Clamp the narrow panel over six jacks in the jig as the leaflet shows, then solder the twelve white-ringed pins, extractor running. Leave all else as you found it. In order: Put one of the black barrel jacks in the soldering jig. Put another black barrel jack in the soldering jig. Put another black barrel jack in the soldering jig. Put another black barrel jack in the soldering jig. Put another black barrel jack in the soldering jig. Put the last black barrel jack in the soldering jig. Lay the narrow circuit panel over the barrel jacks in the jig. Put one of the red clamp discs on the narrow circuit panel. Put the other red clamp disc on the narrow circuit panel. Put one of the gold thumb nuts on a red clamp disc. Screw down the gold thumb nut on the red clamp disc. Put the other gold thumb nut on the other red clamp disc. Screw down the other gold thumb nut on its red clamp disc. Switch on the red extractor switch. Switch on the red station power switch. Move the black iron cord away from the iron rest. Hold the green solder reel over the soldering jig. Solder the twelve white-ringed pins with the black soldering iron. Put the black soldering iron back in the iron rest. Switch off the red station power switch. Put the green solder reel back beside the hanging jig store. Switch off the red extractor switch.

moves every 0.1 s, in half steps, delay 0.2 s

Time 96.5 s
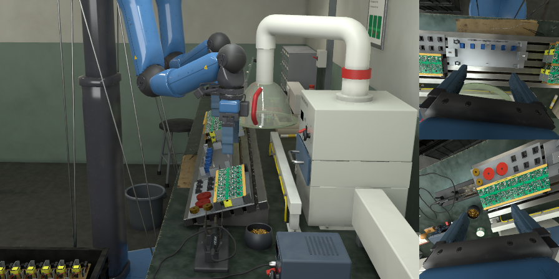C517 R514599563500600500517500598094e458563616 L507599665500600500518500598094e466566729

hold
B498498502
B492493506
B484486512
B477480517
B472475521
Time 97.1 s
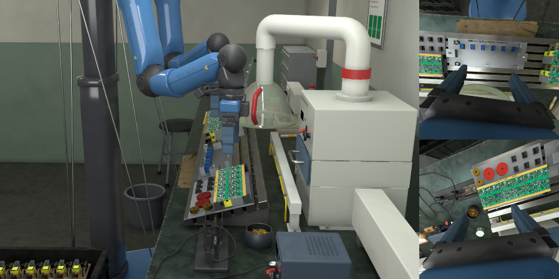C517 R512599563500600500515500599094e455563614 L503600664499600500515500599094e461566727

B469472524
B468471525
B470472524
B474476521
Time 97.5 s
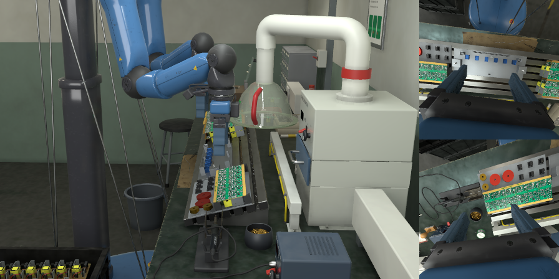C517 R505599559500600500509500600094e445563606 L489599660500600500509500600094e443566720

B479481517
B486487511
B493494505
hold
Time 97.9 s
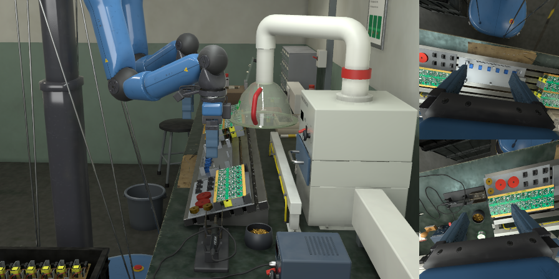C517 R501599556500600500503500600094e439563600 L480599655500600500504500600094e431566713

hold
hold
hold
hold
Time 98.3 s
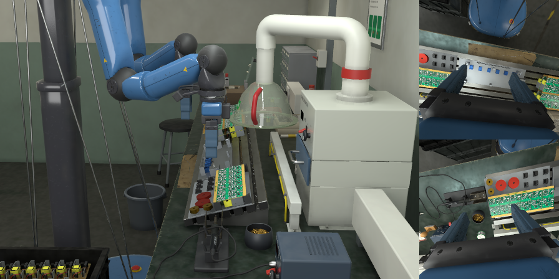C517 R502599557500600500503500600094e438563600 L481600656500600500503500600094e430566713

R491502512501500497460 L509488501496500495500
R486506533501500496460 L527474505492500490500
R479512559499500492460 L552458513488500485500
R472518582498500490500 L571442519484500478500
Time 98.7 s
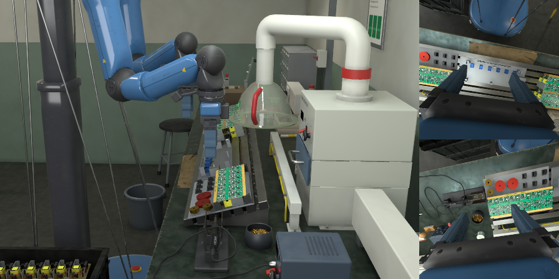C517 R499600561503600500503500600094e436564602 L484596656505600496504504600094e430566713

R468520593500500487500 L580434526482500475500
R464520594500500487460 L581436535484500474500
R462522595500500487460 L579442548489498474500
R464522594501500485467 L577448559494498477500
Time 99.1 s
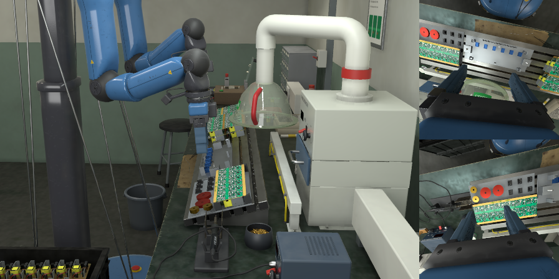C517 R493604579510599499503500600050e418566614 L500583662521597485505515599094e433566714

R464522594501500485500 L572454570499498479500
R466520593500500487500 L566458576501498480500
R469518584500500489500 L560460583503498480500
R474514569501500491500 L555462587508496480500
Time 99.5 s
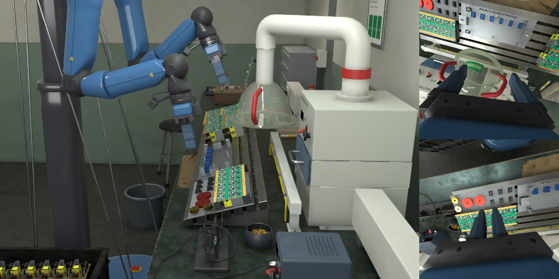C517 R485609599520598499504501600017e396563619 L515573677536592482506516598094e435565715

R483510547502500493500 L548462591510496481500
R491508527 L543464595510496481500
R496504512501500497500 L538464599511496483500
L530466602514496484500
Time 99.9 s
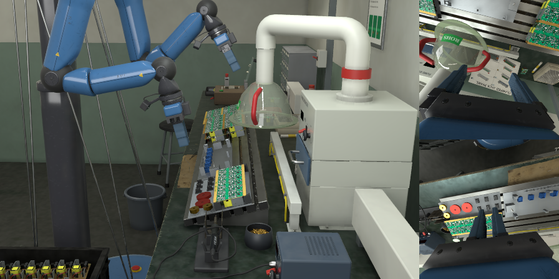C517 R480612611526597499504500600017e386560615 L527563700551586489506509599094e438565718

L523466604516494486500
L517468606517494488500
L511468607517494488500
L504470605517494489500
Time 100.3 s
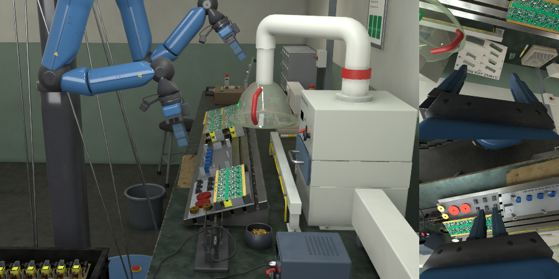C517 R480612611526597499504500600017e385560615 L531557720559581499503499600094e440565721

L499474592516494492500
L498478577514494493500
L498484554511496496500
L497490533508496497500
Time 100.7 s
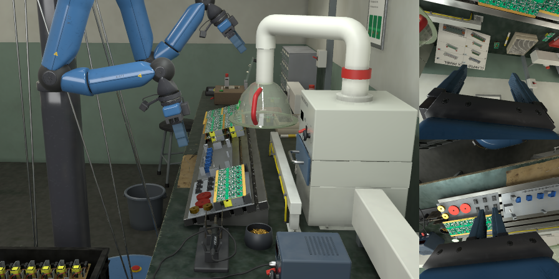C517 R480612611526597499504500600017e385560615 L532551740564576511499487599094e441565724

R500500500 L499496515504498499500
hold
hold
hold
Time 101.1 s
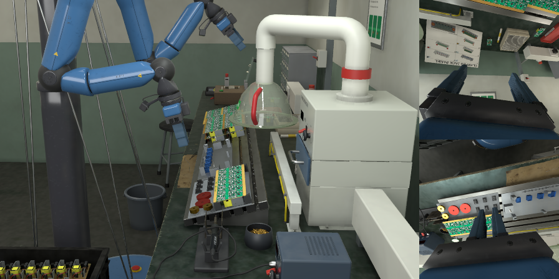C517 R480612611526597499504500600017e385560615 L531549745565575514498484599094e441565725

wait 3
R508514504
R518532508
R530556513
R540576515
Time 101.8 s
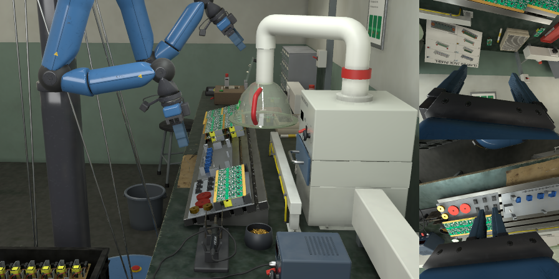C517 R481614611526597499504500600017e387560614 L531550745565575514497484599094e441565725

R538578512499500498500
R529570509
R518550504
R509530501
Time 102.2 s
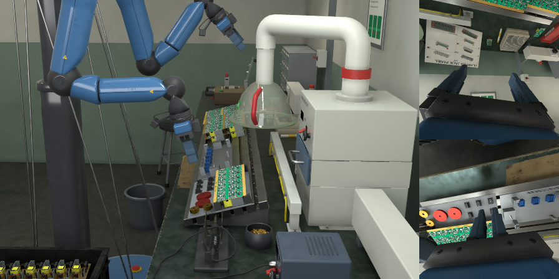C517 R489630614526596499504500600017e395563613 L531550745564575514497484599094e441565725

R502512499
R500502500
hold
hold
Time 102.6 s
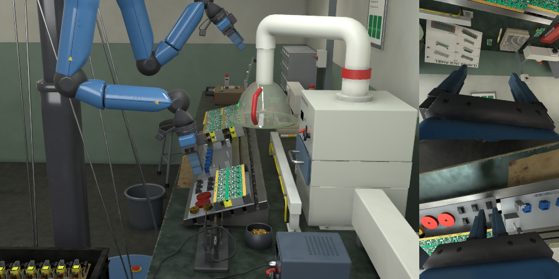C517 R491636614527596499504500600017e397564613 L531550745565575514497484599094e441565725

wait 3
R503506501
R506516500
R508524499501500502500
R509526501
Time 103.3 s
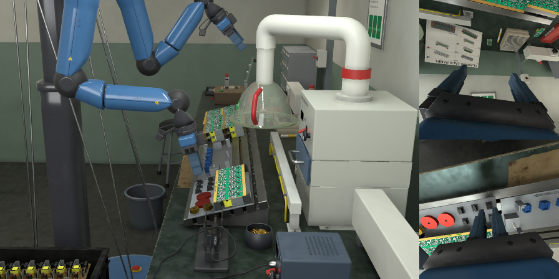C517 R492637615527596499504500600017e398564613 L531550745565575514497484599094e441565725

R509522501
R504514499
R500506500
hold
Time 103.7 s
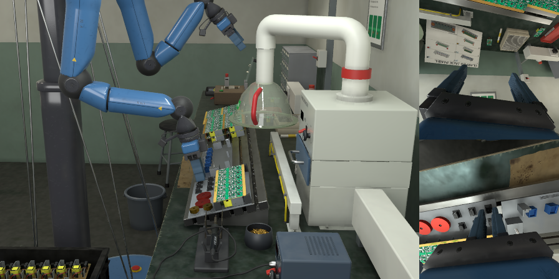C517 R493642615526597499504500600017e401565613 L531550745565575514497484599094e441565725

hold
hold
R500500500500500500490
hold
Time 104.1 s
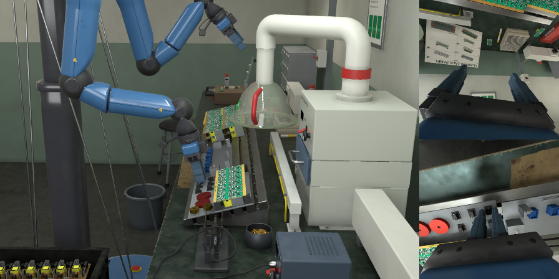C517 R493642615526597499504500600017e401565613 L531550745565575514497484599094e441565725

hold
hold
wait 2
R500496500500500500497
R497486499
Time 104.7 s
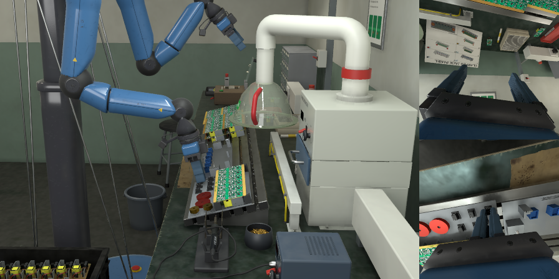C517 R493642615526597499504500600009e401565613 L531550745565575514497484599094e441565725

R494474500
R486454503
R484440510
R493448528
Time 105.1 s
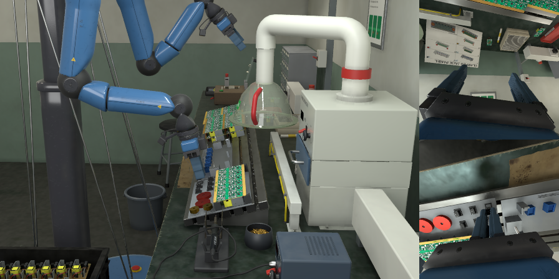C517 R492636615526597499504500600009e398564613 L531550745565575514497484599094e441565725

R505466549
R517480570
R523492581
R522504573503500501500
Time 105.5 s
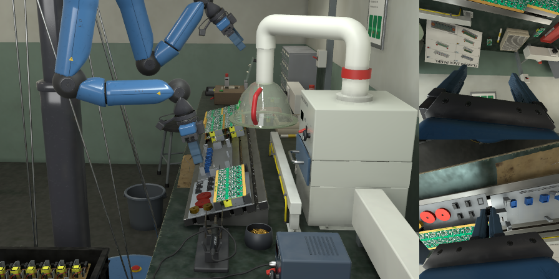C517 R493628627526597499504500600009e399564609 L531549745565575514497484599094e441565725

R519514557
R512518532
R506516511
R503510501
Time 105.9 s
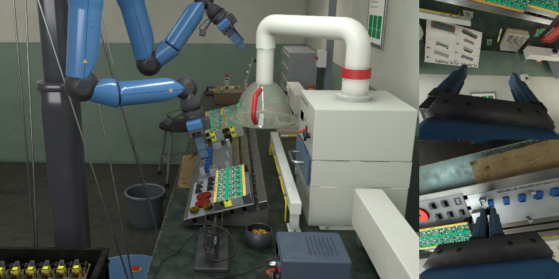C517 R496630637526597499504500600009e407565609 L531550745564575514497484599094e441565725

hold
hold
R500500500
hold
hold
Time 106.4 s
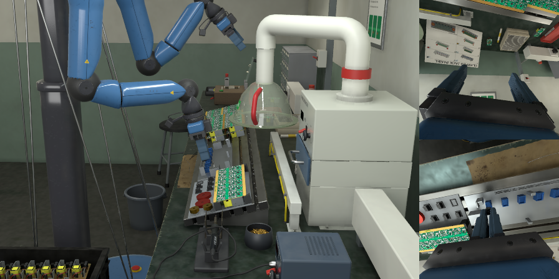C517 R497632638526597500504499600009e408566609 L531550745565575514497484599094e441565725

hold
R503508501
R504514501498500501500
R506520500
R509524501
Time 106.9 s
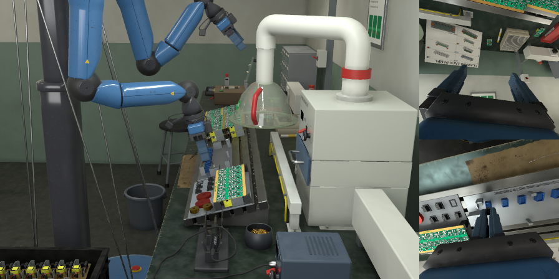C517 R497633638525597499504500600009e408566609 L531550745565575514497484599094e441565725

R506520500
R504512499
R502508499
R500508500
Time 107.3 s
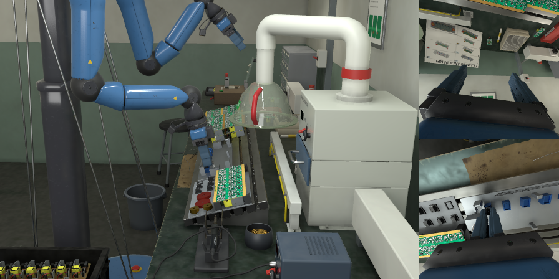C517 R498638638525597499504500600009e410566610 L531550745565575514497484599094e441565725

hold
R500502500
hold
hold
R500502500501500502508
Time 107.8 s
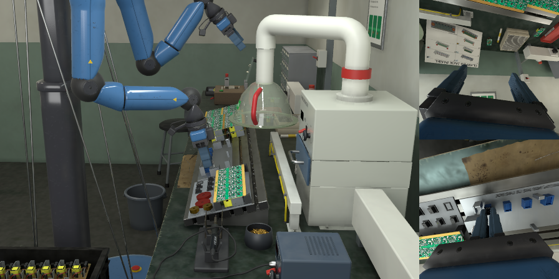C517 R499638638525597499504500600009e410566610 L531550745565575514497484599094e441565725

hold
hold
hold
R500492500
R496480499
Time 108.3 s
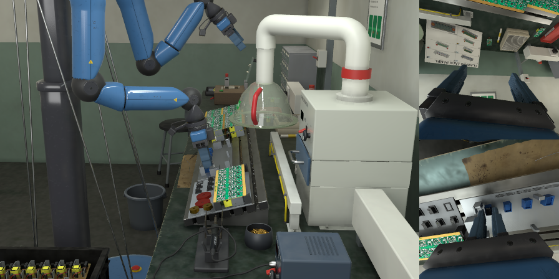C517 R499639638525597499504500600017e411566610 L531550745565575514497484599094e441565725

R489464500
R483450495
R482452479
R484470455
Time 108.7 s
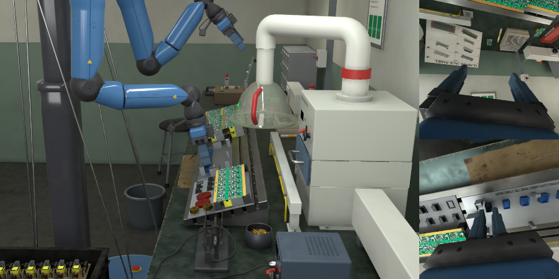C517 R497633637525597499504500600017e408566609 L531550745565575514497484599094e441565725

R482490432
R482500415499500498500
R481504407
R482506409
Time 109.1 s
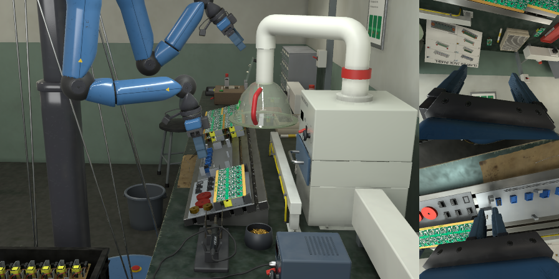C517 R493627623525597500504499600017e400564610 L531550745565575514498484599094e441565725

R487516424497500499500
R497532446
R503536467
R505528485
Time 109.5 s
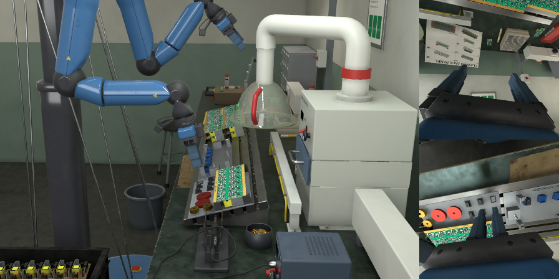C517 R490630608526597499504500600017e397563616 L531549745565575514497484599094e441565725

R505516496
R502506499
hold
hold
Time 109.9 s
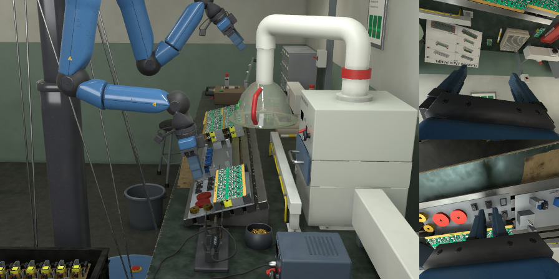C517 R491635605526597499504500600017e398564616 L531550745565575514497484599094e441565725

hold
hold
hold
hold
R503508501
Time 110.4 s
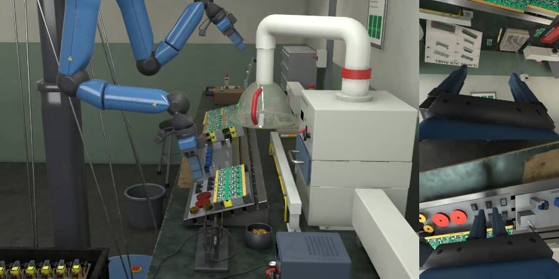C517 R491635605526597499504500600017e398564616 L531550745565575514497484599094e441565725

R504516501
R508522499
R508526499
R506522500
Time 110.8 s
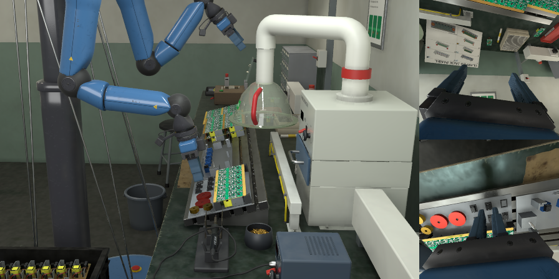C517 R492639605526597499504500600017e400564616 L531550745565575514497484599094e441565725

R502514499
R502506499
hold
hold
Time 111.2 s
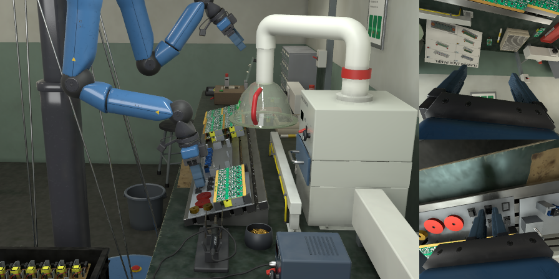C517 R493642605526597499504500600017e401565616 L531550745565575514497484599094e441565725

hold
R500500500500500500490
hold
hold
hold
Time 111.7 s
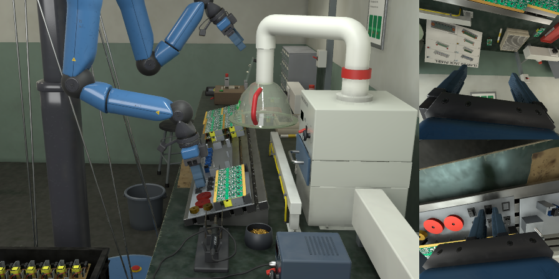C517 R493642605526597499504500600010e402565616 L531550745565575514497484599094e441565725

hold
R500500500500500500497
R498490501
R494476500
R489458504
R483440511
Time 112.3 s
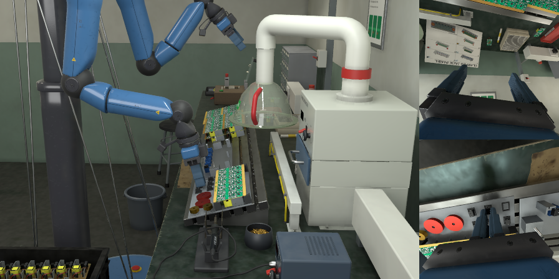C517 R493641605526597499504500600009e400564616 L531550745565575514497484599094e441565725

R487442528
R497464556
R508482582
R516492598
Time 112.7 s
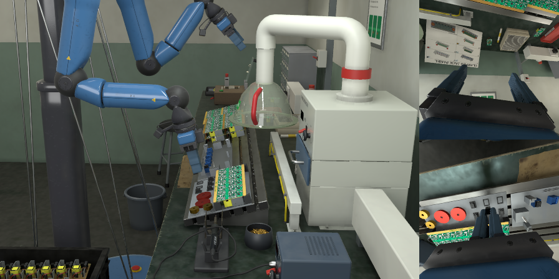C517 R490629612526597498504501600009e396563614 L531549745565575514497484599094e441565725

R518496604503500501500
R515498607
R515496607
R515496607
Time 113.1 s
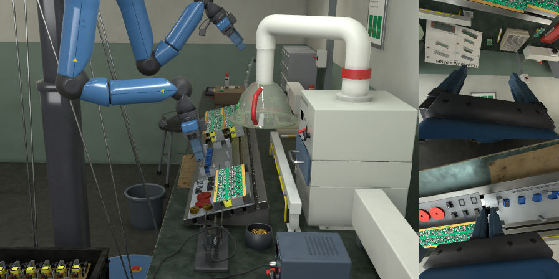C517 R493628631526597498504501600009e404565608 L531550745565575514497484599094e441565725

R516502598
R517510581503500501500
R514516557
R510520528
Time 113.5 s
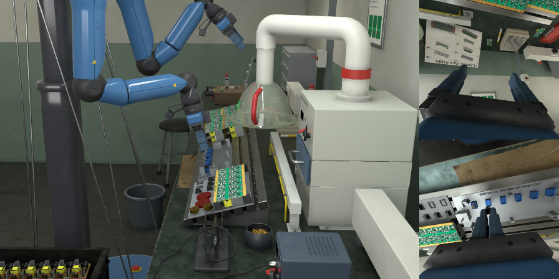C517 R497628655525597499504500600009e416566611 L531550745565575514497484599094e441565725

R505516509
R501508502
hold
hold
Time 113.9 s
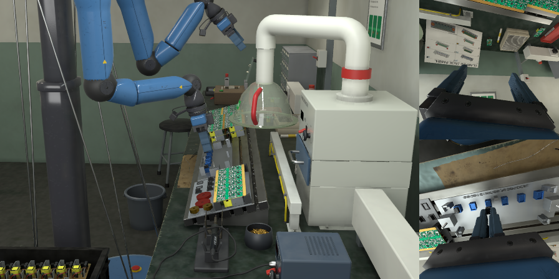C517 R498632659525597499504500600009e419566613 L531550745565575514497484599094e441565725

hold
hold
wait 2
R502506499
R504514499
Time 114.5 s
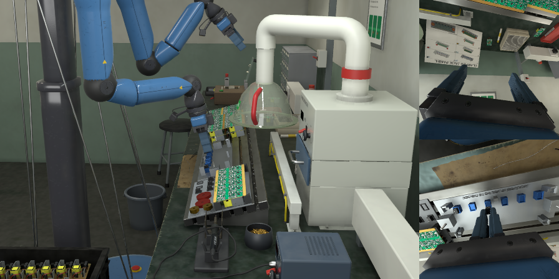C517 R498632659525597500504499600009e419566613 L531550745565575514497484599094e441565725

R506522498
R506524500
R504518501
R504512499
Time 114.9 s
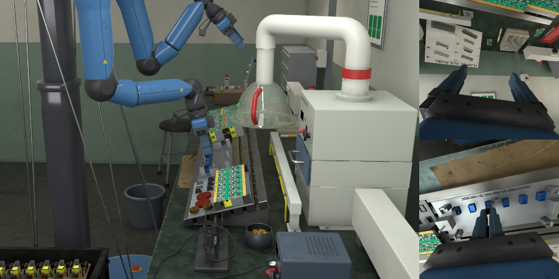C517 R499635658525597499504499600009e420566614 L531550745565575514497484599094e441565725

R502510499
R502508499
hold
hold
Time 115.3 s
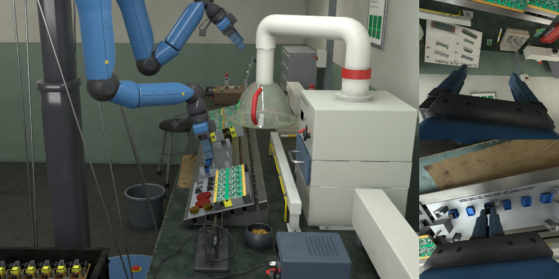C517 R500638658525597499504500600009e421566614 L531549745565575514497484599094e441565725

hold
hold
R500500500500500500508
hold
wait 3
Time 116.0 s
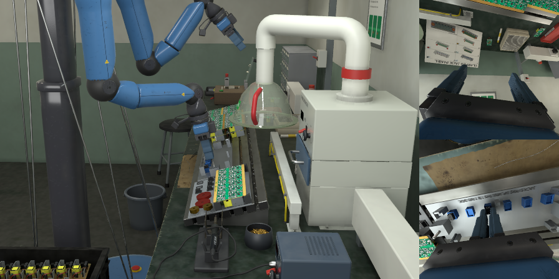C517 R500638658525597499504500600017e421566614 L531550745565575514497484599094e441565725

hold
R498492501
R494478500
R489460498
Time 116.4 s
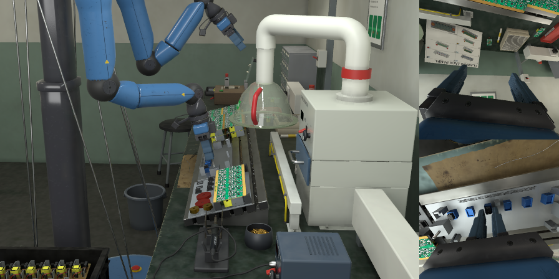C517 R500637659525597500504499600017e420566614 L531550745565575514497484599094e441565725

R484446491
R483452470
R485474440
R486494414
